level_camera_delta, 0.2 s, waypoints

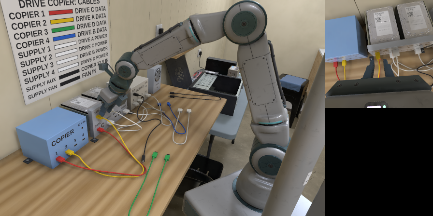R -185 425 756, -42 88 24, 50 0 86, 26. Base. Camera 548, 3 47 88, 100 -6 0

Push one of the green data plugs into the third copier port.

R521497489500516500500 B500500500
